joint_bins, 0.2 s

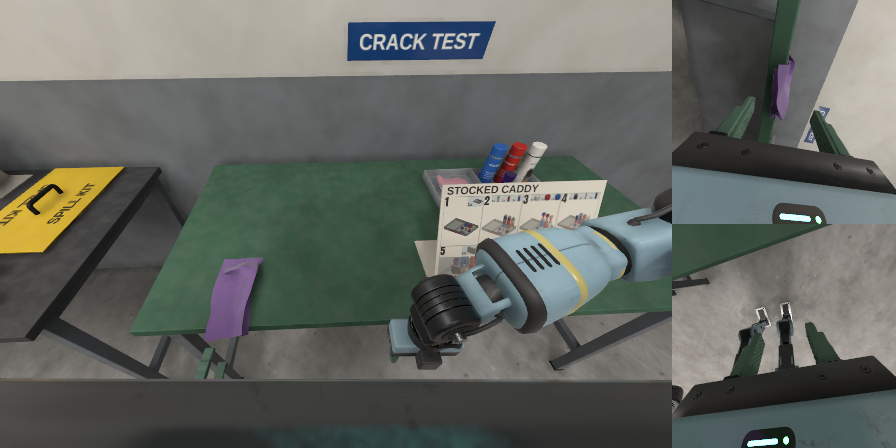R joints 96 37 -120 134 -115 69 102, 256 -148 104, 1 0 -100, 1 -100 0, 58. L joints 13 52 -87 104 -82 -83 36, 270 276 11, 100 3 -5, 5 0 100, 78. Torso joints 516. Base. Head 0 46. Camera 93 0 643, 70 0 -72, 0 -100 0

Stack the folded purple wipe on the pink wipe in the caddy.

128 128 128 128 128 128 128 135 127 124 128 120 122 124 133 180 128 128 128 128 128 128
